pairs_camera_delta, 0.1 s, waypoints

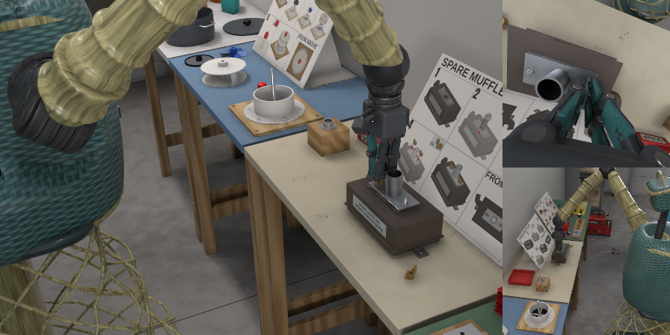R 273 1 1333, 8 86 51, -39 -44 81, 7. Base. Camera 812, -7 -86 -50

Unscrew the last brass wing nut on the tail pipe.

position x=-1 y=+2 z=+2 rotation rx=-1.8 ry=-21.4 rz=-12.6 grip=-7 | base forward=-1 left=+0 turn_left=+0.0
